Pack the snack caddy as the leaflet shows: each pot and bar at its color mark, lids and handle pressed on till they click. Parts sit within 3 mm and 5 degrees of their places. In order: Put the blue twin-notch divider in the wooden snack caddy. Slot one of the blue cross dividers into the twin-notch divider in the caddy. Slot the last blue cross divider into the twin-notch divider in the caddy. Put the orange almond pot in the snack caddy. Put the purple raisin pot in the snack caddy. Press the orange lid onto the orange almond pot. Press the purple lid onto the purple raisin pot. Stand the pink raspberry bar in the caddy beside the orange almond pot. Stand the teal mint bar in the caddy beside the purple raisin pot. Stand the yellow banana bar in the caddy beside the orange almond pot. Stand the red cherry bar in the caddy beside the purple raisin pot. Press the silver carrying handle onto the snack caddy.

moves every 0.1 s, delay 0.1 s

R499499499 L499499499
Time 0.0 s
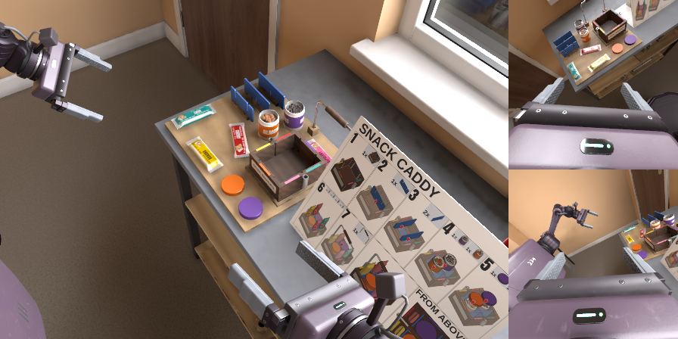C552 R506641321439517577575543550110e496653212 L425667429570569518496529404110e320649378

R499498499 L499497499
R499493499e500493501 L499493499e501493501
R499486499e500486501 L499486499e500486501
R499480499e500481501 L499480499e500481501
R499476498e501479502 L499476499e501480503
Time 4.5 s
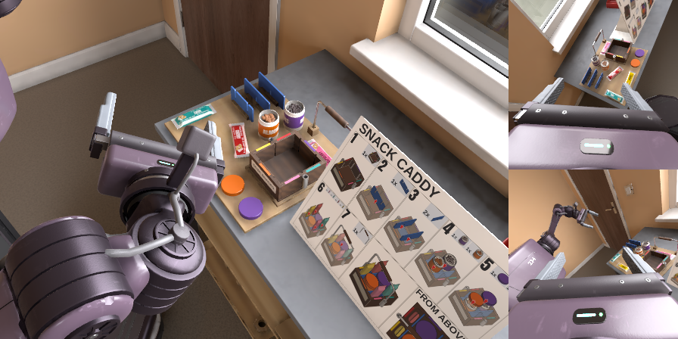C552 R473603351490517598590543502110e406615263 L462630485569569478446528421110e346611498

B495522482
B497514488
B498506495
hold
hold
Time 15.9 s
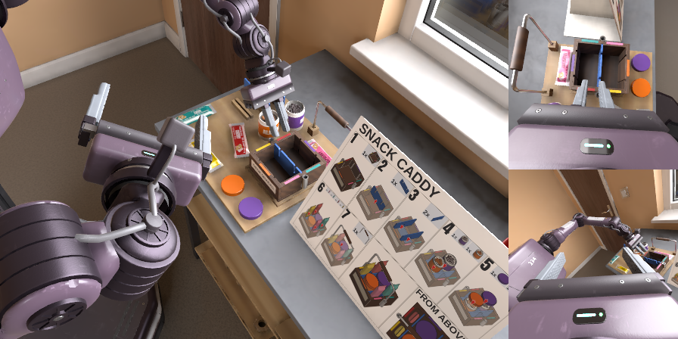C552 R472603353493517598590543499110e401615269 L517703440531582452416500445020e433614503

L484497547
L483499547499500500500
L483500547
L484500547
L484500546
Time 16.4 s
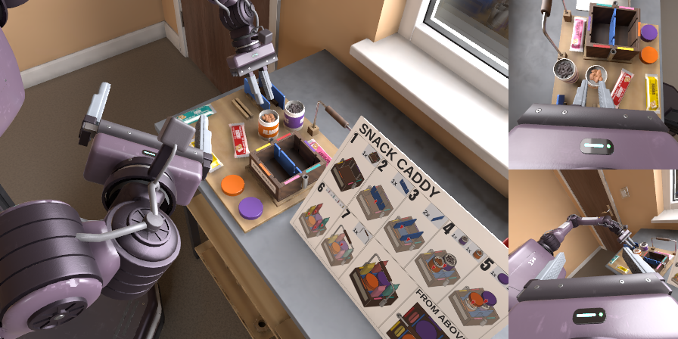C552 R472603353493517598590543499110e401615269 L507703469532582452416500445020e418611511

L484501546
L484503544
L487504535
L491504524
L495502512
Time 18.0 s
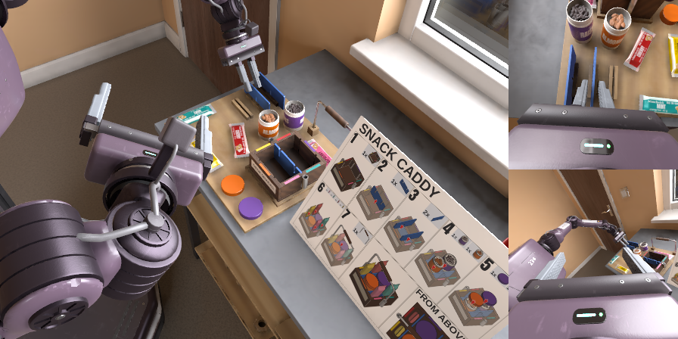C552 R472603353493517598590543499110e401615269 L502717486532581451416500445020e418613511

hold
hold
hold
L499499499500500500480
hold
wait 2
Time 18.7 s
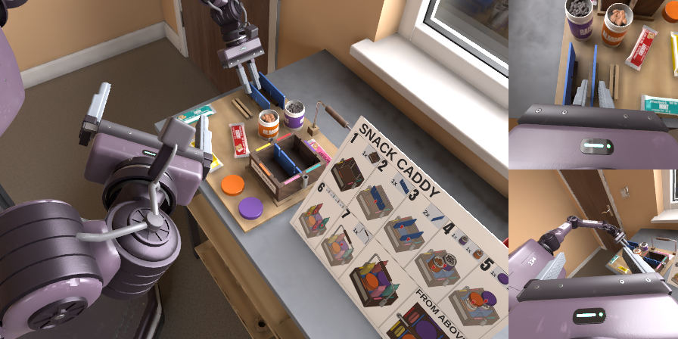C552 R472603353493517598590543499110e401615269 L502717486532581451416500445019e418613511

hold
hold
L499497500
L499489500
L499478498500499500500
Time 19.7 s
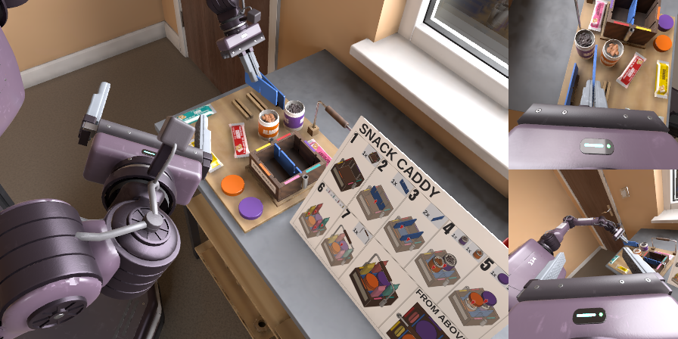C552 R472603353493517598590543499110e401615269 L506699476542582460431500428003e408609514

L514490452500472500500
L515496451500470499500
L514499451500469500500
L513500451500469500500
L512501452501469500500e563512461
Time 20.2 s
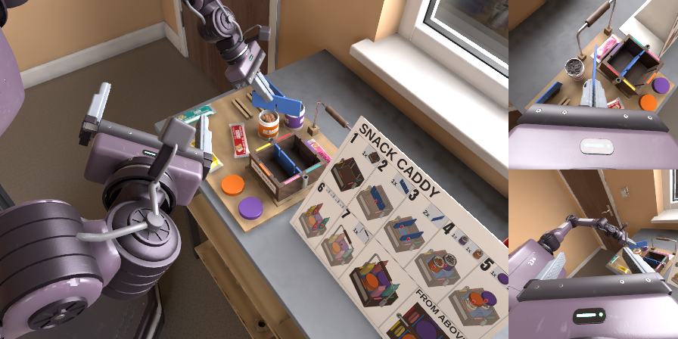C552 R472603353493517598590543499110e401615269 L514696449556582487479499402003e427613507

L512501452501469500500e568510447
L512500452501470499500
L511503452500470500500
L509507454500470500500
L506509463501476500500e531510424
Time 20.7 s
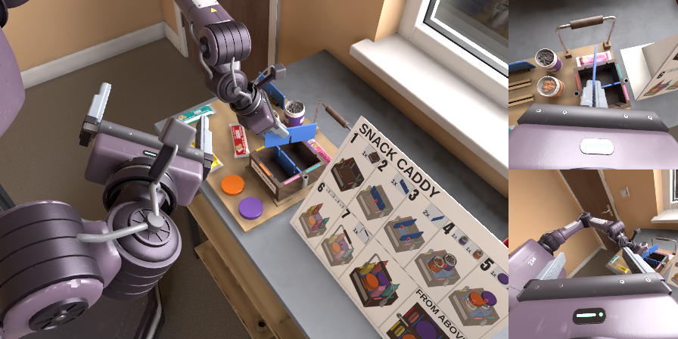C552 R472603353493517598590543499110e401615269 L521697422554582520535499406003e458621471

L503509474501483500500e518502442
L501505488500491500500e508499468
hold
hold
hold
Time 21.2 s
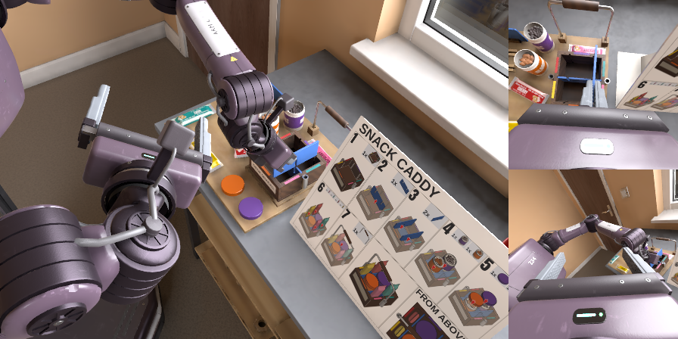C552 R472603352493517598590543499110e401615268 L523701413549581532554500416003e462621456

L499499500500499500500
L499499500
hold
L500500502
L500501502e502494496
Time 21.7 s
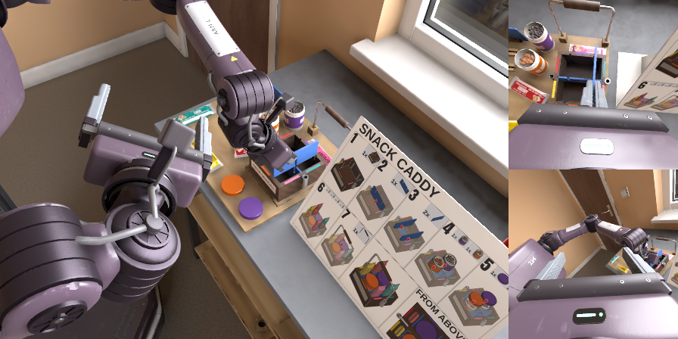C552 R472603352493517598590543499110e401615268 L523701413549581532555500416003e463621456

L500502501e502494495
L499502500e502495495
L499503500e501498495
L499503501e501498495
L498506501e501498495
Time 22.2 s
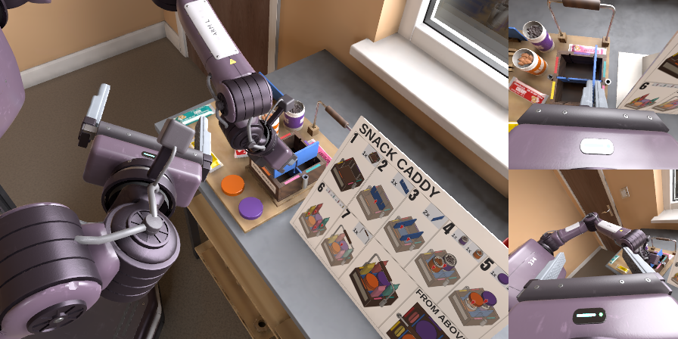C552 R472603352493517598590543499110e401615268 L523702413549581532555500416003e463618454

L498507501e501499496
hold
hold
hold
hold
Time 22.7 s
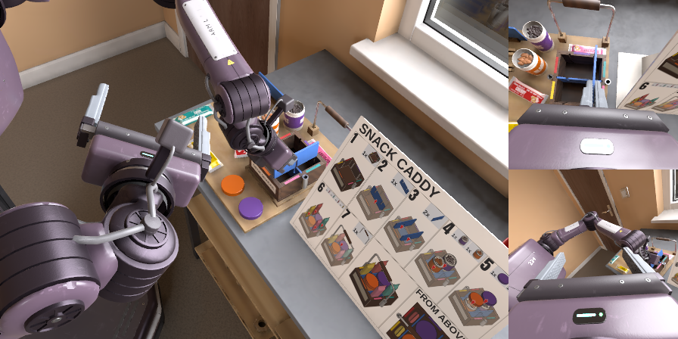C552 R471603352493517598590543499110e401615269 L523702413549581532555500416003e464617454

L499501501
L499495501
L498494501e501493498
Le501494497
hold
hold
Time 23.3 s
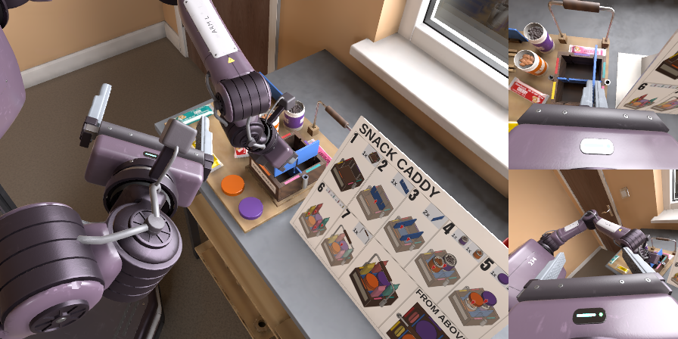C552 R472603352493517598590543499110e401615268 L523701413549581532555500416003e464615454

hold
hold
L499500501
L499500502
hold
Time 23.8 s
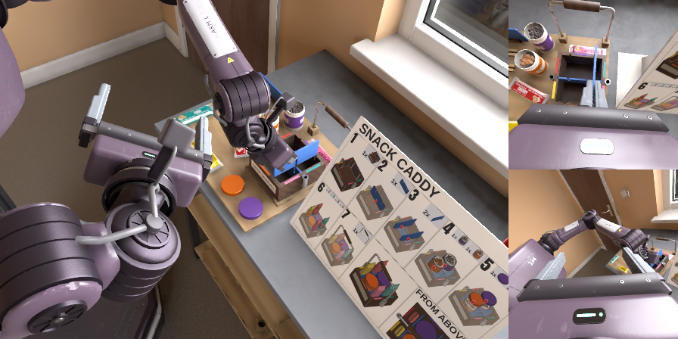C552 R472603352493517598590543499110e401615269 L523701413549581532555500416003e464615454

hold
hold
hold
L499500501500500499500e501497496
L499501501e501495494
L499502500e501497494
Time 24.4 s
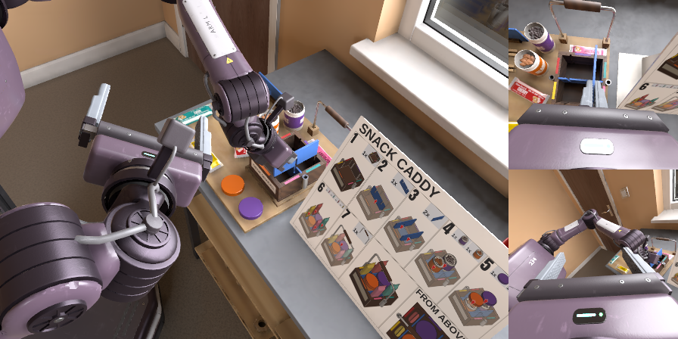C552 R472603352493517598590543499110e401615269 L523701413549581532555500416003e464613453

L498503500
L499504501
L499505501
L499505501
hold
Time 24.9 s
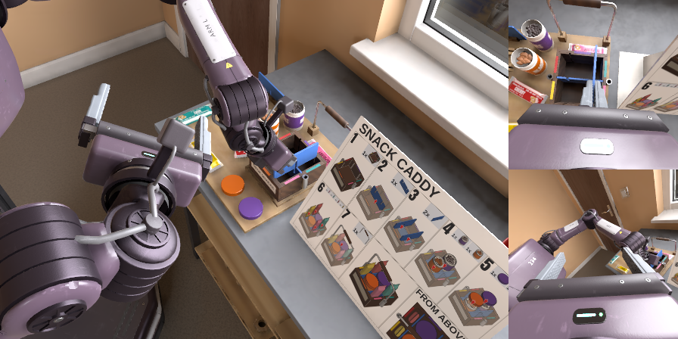C552 R472603352493517598590543499110e401615268 L523704413549581532555500416003e464614453

hold
hold
hold
L499508500
L499517500
L499520500
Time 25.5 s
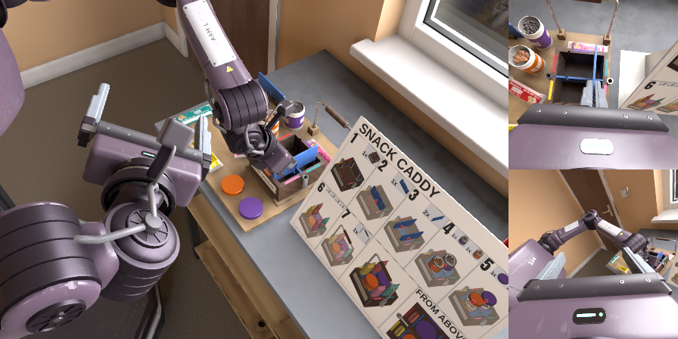C552 R472603352493517598590543499110e401615268 L523709413549581532555500417003e464616452

L499519500
L499514501
L499509501
hold
hold
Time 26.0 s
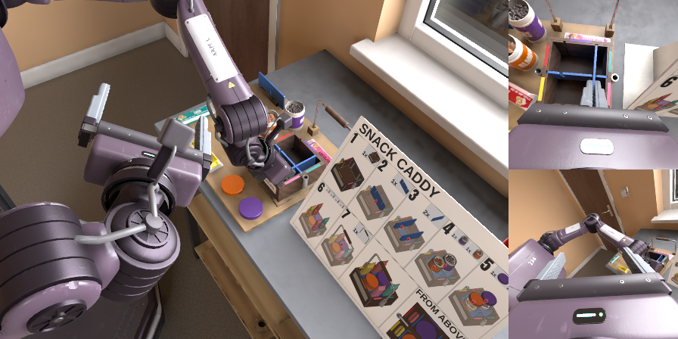C552 R472603352493517598590543499110e401615268 L523714413549581532555500416003e464620450

hold
L499501501500500500514
L499501501500500500510
hold
hold
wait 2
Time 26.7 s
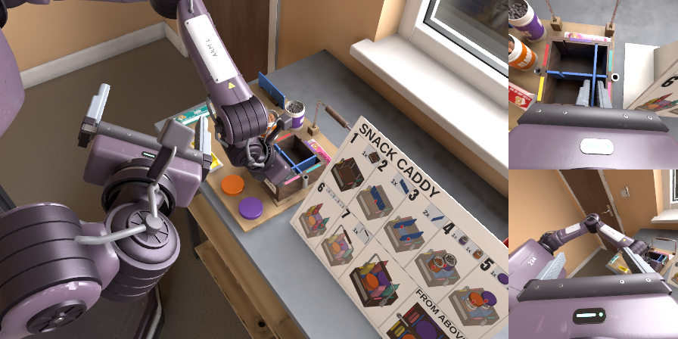C552 R472603352493517598590543499110e401615269 L523715413549581532555500416013e464620450

hold
L498498501
L499495501
L499485501
L499475502500501500500
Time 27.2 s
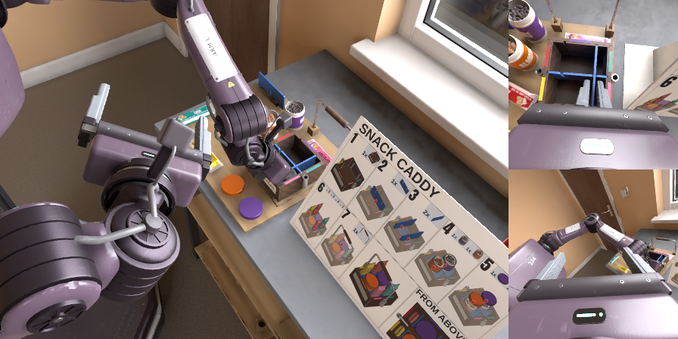C552 R472603352493517598590543499110e401615268 L523710413549581532555500416013e464618451

L498465510500506500500
L497461521500511500500
L496471535500518500500e484477558
L495486546500524501500e472481570
L494494551500527501500e460488574
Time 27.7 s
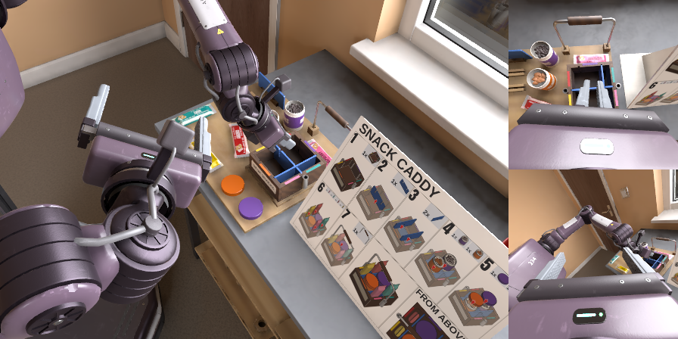C552 R472603352493517598590543499110e401615268 L522697427556581518531500405013e456607477

L493496550500528500500e449495569
L493497549500528500500e444501559
L492498548499528500500e442505548
L492498548499528499500e445508538
L492499550500528499500e452509526
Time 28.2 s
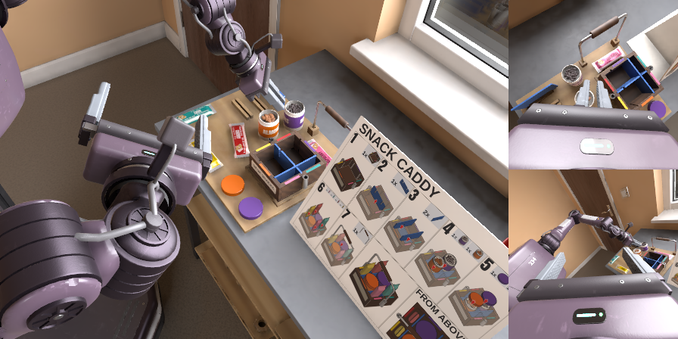C552 R472603353493517598590543499110e401615269 L518695454557581487478500402013e425607508

L491500551500528500500
L491501550500528500500
L491501549501528500500
L490502548501528500500
L490507545500526500500
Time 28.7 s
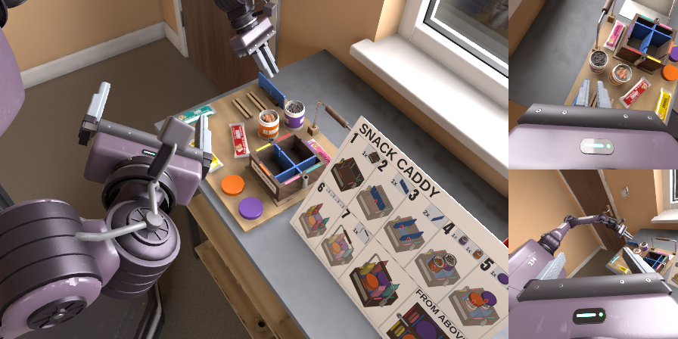C552 R472603353493517598590543499110e401615269 L513697483543581461432501427013e413610513

L490513540500523501500
L493518526500515500500
L496520510500507500500
L497514502
hold
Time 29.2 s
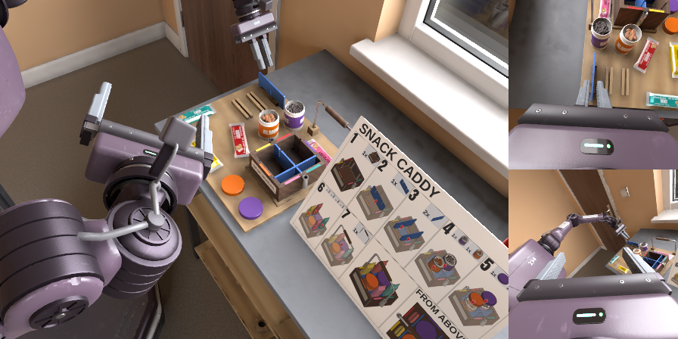C552 R472603353493517598590543499110e401615269 L511706495531581451416500446013e422610510

hold
hold
hold
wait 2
L499498498
hold
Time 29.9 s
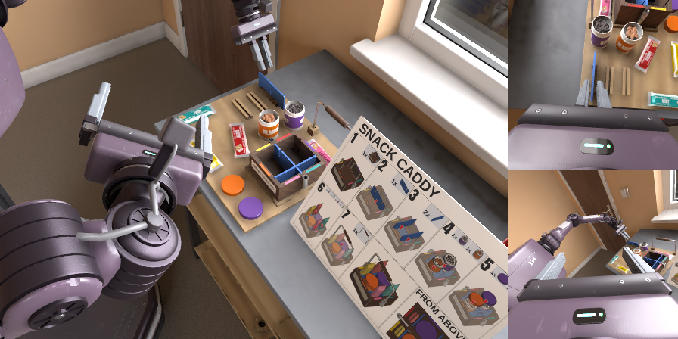C552 R472603353493517598590543499110e401615269 L511706495532581451416500445013e422610510

hold
hold
L501506495
L503514492
L502521494
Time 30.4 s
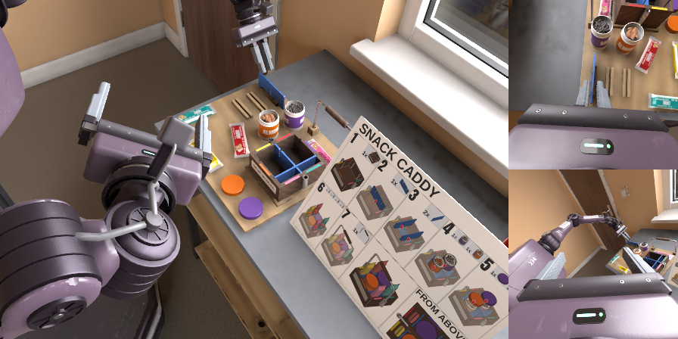C552 R472603353493517598590543499110e401615269 L512709493532581451416500445013e424611509

L500523497
L499517499
L499509500
L498503499500500499500
L498500499
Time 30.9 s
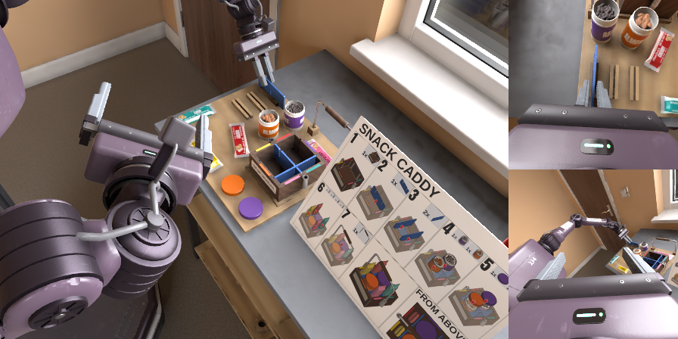C552 R472603353493517598590543499110e401615269 L512717493532581451416500445013e427614506

hold
hold
L499498499500500500487
hold
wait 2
L499499500
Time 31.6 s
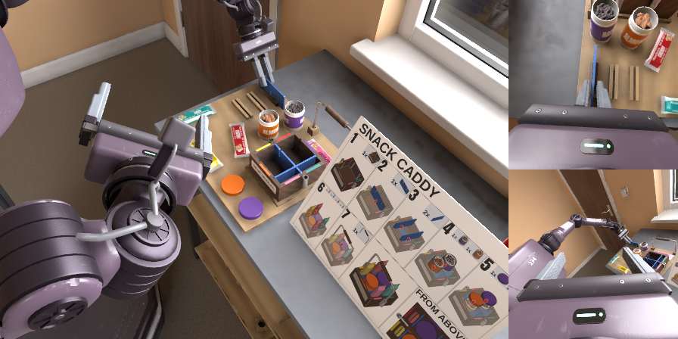C552 R472603353493517598590543499110e401615269 L512717493532581451416500445005e427614506

hold
L499497499
L498489499
L499478498500499500500
L499468491500494500500
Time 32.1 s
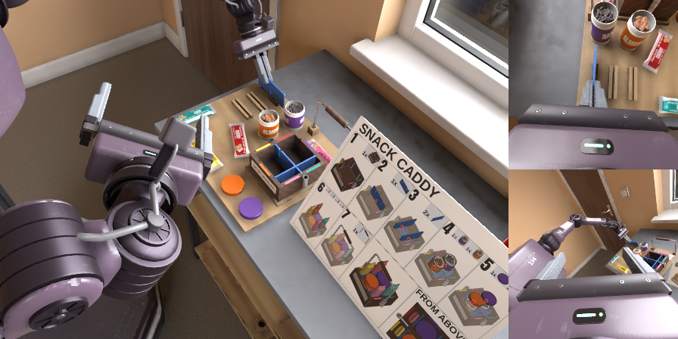C552 R472603353493517598590543499110e401615269 L512713492532581451417500445003e425612508

L500462482500489500500
L501461473500483500500
L502465467500479500500
L502476460500475500500
L503488455500471500500
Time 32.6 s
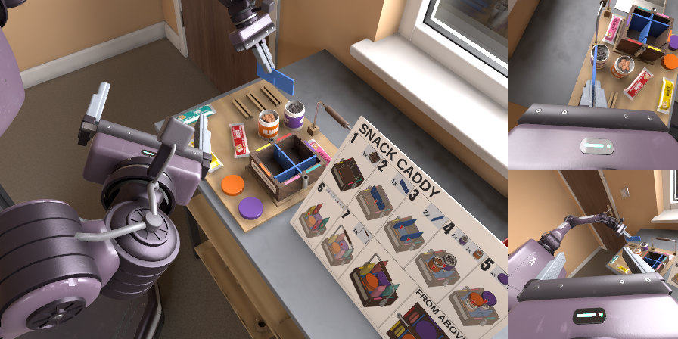C552 R471603353493517598590543499110e401615269 L513695477547581466441500419003e411610514

L503495453500469500500
L502497454500469500500
L501499454500468500500
L500500454500468500500e555493472
L500501455501469500500e565494460
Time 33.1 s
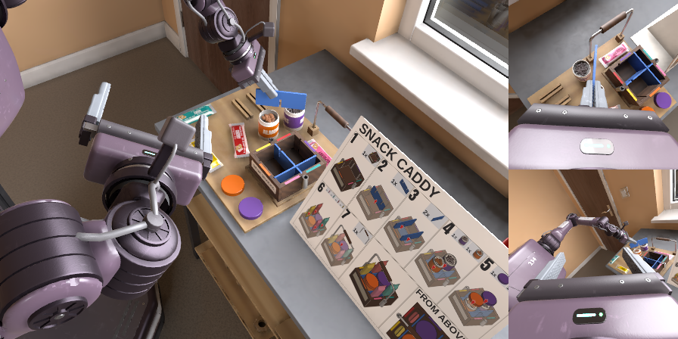C552 R472603353493517598590543499110e401615269 L515694451558582497496499400003e428608506

L500502457501470499500e565501449
L499507456500469500500
L498510457500470500500
L498511464501475500500e543509431
L497511476500482500500e525503446
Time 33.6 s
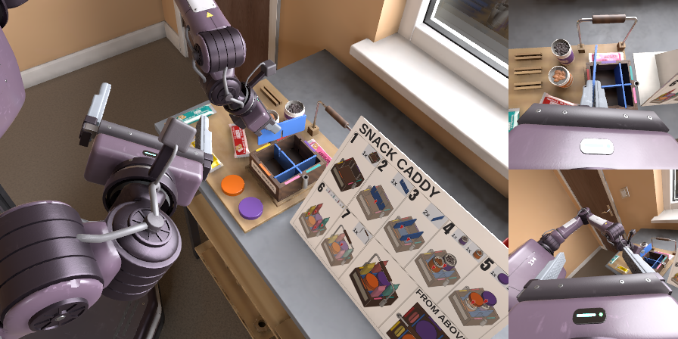C552 R472603352493517598590543499110e401615269 L515699428551581528548500412003e458611474

L497507488500490500500e513500468
hold
hold
hold
hold
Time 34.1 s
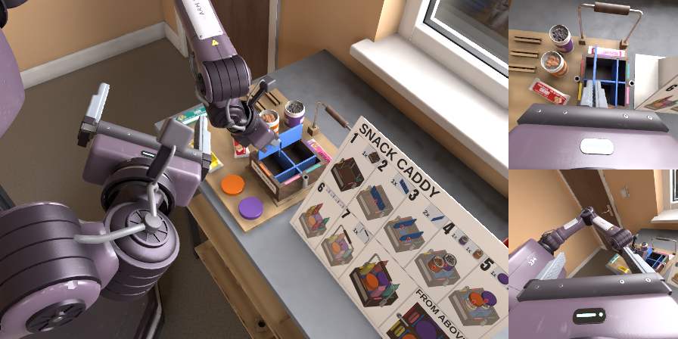C552 R472603353493517598590543499110e401615268 L514701425549581532555500417003e461611466

hold
hold
L499500501
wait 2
L499499501
hold
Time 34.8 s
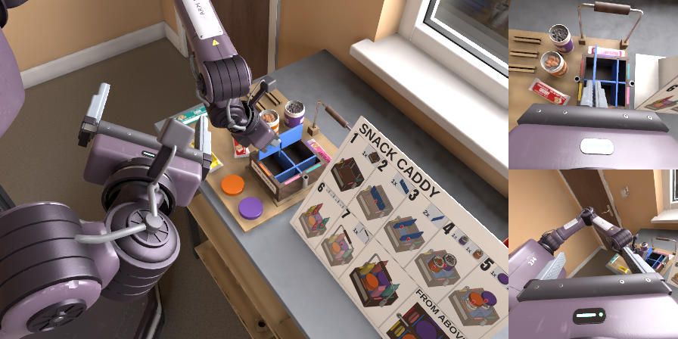C552 R472603352493517598590543499110e401615269 L515701426548581532555500417003e461611466

hold
L499499501500500499500
L500500501e501496495
L499502501e502494494
L499502500e501497494
L499503500e501501496
L499504500
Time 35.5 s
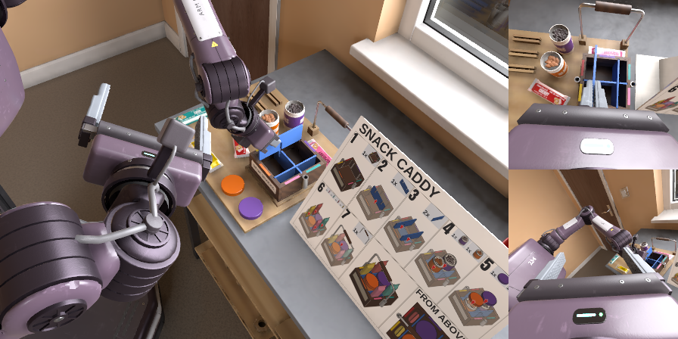C552 R472603352493517598590543499110e401616269 L515702426549581532555500417003e461609465

L499504500
L499504500
hold
hold
hold
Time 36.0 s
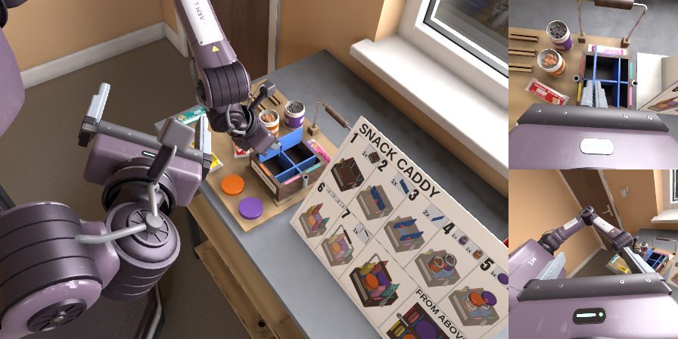C552 R472603353493517598590543499110e401615269 L515704426549581532555500417003e462610465

L499507501
L499516501
L499520501
L498519501
L499514500
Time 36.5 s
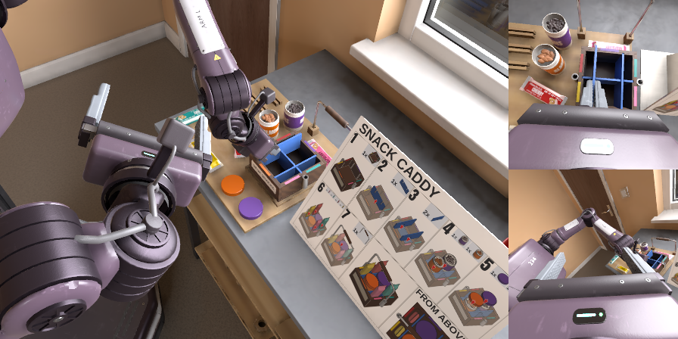C552 R472603352493517598590543499110e401615269 L515711426549581532555500417003e462614463

L499509500
L499504500
hold
hold
hold
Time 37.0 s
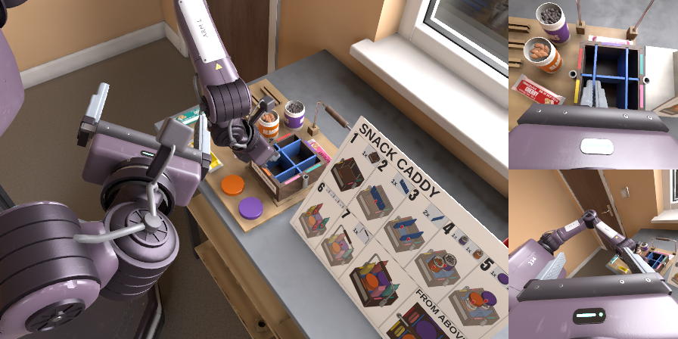C552 R472603352493517598590543499110e401615269 L515714426549581532555500417003e462616462

L498502501500500500515
L498502501500500500510
hold
hold
L499497500
L499489500
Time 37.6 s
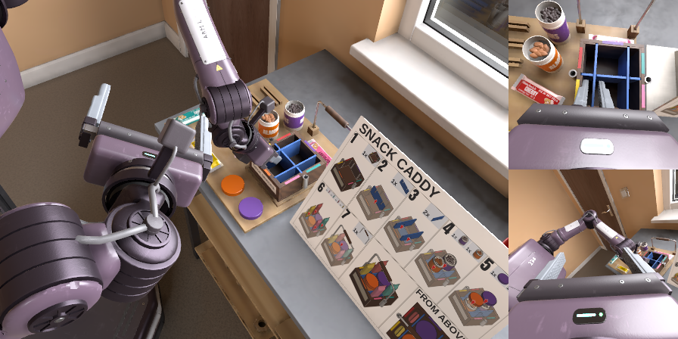C552 R472603352493517598590543499110e401615269 L515715426549581532555500417017e462616462

L499481500
L499480500
L499483501
L499490501
hold
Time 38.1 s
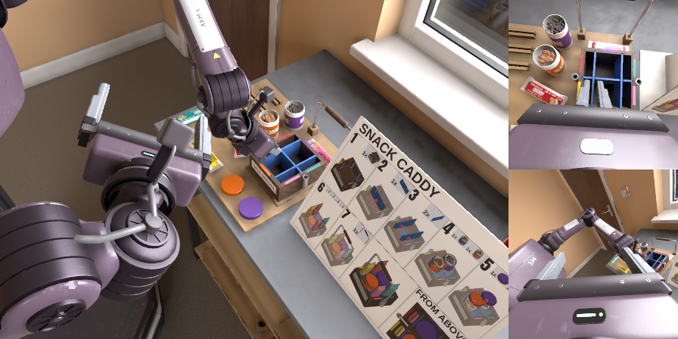C552 R472603352493517598590543499110e401615269 L515707426549581532555500417013e461612465

hold
L498496512500505500540e496493515
L497492525500512500540e487487536
L495489536500516500540e475486551
L493489542499519501540e463487561
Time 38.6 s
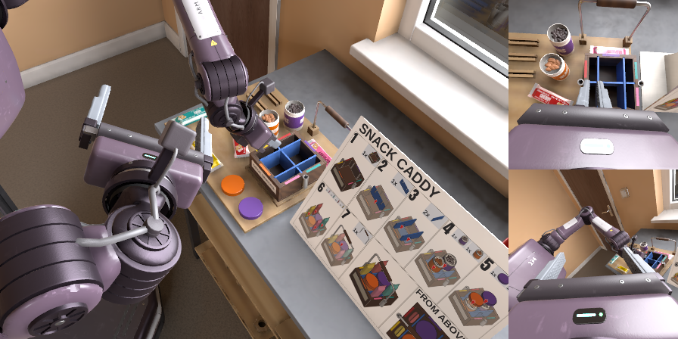C552 R472603352493517598590543499110e401616268 L514704435553581525542500409024e455607479

L493492543499520501540e455491560
L494495539499519501532e450503553
L495497530500515500500e458508538
L496500521501511500500
L498501510500506500500
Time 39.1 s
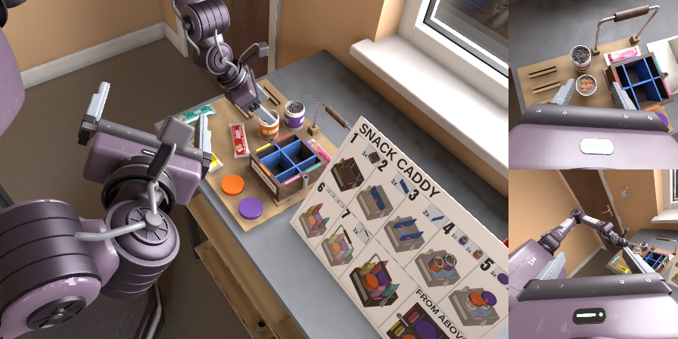C552 R472603353493517598590543499110e401615269 L511701454557582507513500401070e432607504

hold
hold
hold
hold
hold
L504506501
